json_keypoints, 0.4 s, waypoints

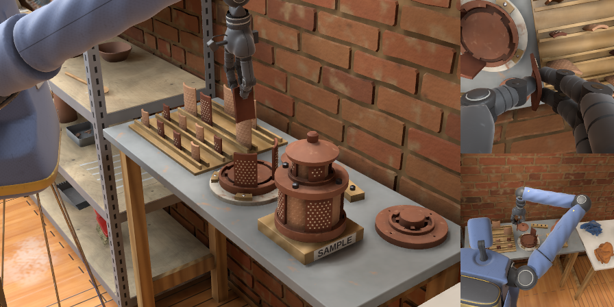R 659 -36 221, 6 10 -99, -17 98 9, 0, tips 0 -11 176, 15 11 178, -15 12 178. Base. Camera 331 -1576 826, 16 88 -45, 98 -20 -3
{"arm": {"points": [652.0, -48.5, 340.0, 660.5, -46.1, 219.9, 657.0, -26.4, 221.7], "thumb": [0.0, -11.4, 176.1], "index": [15.2, 10.6, 177.9], "middle": [-15.2, 11.6, 177.7]}, "base": [0.0, 0.0, 0.000]}

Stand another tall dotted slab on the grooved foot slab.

{"arm": {"points": [653.0, -91.9, 291.1, 663.0, -94.3, 171.2, 669.3, -75.4, 173.0], "thumb": [0.0, -0.9, 171.2], "index": [15.2, 1.9, 174.4], "middle": [-15.2, 4.3, 174.7]}}
